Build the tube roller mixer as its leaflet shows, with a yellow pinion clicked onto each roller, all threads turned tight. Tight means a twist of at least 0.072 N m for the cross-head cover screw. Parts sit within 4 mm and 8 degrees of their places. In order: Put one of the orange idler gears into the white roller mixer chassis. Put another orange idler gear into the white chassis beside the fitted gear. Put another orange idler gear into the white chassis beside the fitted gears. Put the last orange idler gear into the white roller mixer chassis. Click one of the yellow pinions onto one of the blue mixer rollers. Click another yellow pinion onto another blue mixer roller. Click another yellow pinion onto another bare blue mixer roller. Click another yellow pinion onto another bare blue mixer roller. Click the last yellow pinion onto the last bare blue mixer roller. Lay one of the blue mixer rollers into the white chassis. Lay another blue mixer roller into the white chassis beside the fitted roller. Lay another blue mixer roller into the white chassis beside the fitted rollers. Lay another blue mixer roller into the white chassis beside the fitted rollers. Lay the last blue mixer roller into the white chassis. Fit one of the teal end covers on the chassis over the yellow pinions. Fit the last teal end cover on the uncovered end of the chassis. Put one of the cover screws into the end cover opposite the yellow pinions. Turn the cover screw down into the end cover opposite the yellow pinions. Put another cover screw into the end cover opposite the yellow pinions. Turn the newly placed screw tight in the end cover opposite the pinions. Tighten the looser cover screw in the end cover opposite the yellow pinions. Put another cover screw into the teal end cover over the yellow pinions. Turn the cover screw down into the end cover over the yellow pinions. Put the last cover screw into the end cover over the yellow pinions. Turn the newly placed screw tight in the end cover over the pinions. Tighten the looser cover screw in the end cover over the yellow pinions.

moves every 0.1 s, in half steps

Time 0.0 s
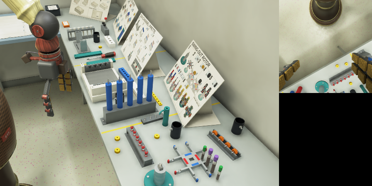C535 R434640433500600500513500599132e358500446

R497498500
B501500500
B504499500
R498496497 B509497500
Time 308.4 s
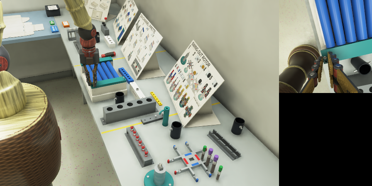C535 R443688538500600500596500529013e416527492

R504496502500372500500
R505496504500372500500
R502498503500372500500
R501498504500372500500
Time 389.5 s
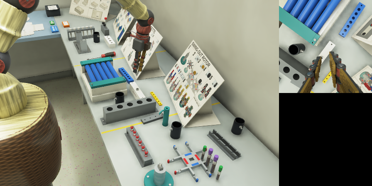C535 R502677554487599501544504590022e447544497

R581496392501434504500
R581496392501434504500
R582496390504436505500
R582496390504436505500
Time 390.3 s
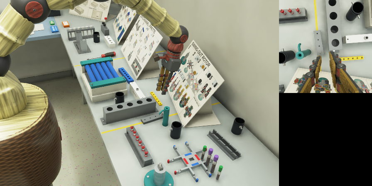C535 R534682513482598493462499592022e467553479

R530590460500474500500
R509590483
R501574494499496498500
R497548500
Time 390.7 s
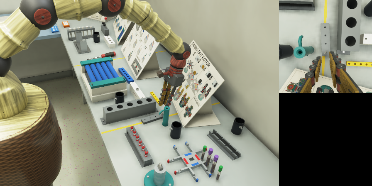C535 R537698510482598491455500589022e473565479

R497530500
R497512500
hold
hold
hold
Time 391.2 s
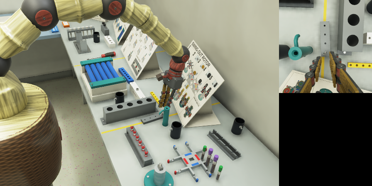C535 R536702510483598491455500589022e473568479

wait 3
R500496497
hold
hold
R499498498
hold
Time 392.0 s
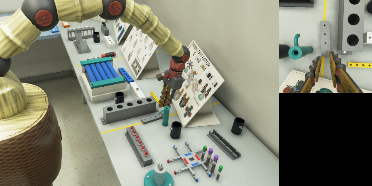C535 R537702510483598491455500589022e474568479

hold
R495506496
R492516496
R489526496498498501500
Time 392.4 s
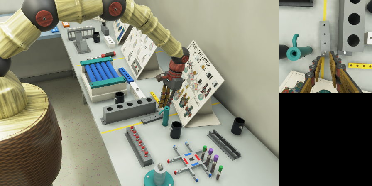C535 R536704510483598491455500589022e474569480

R492528496
R492522496
R494514495
hold
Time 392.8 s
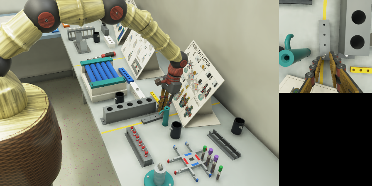C535 R535709510482598490454500589022e474573480

hold
hold
R499496498501500502484
hold
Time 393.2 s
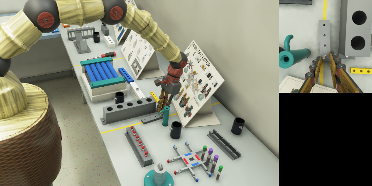C535 R535710510482598491454500589022e474573480

hold
hold
hold
hold
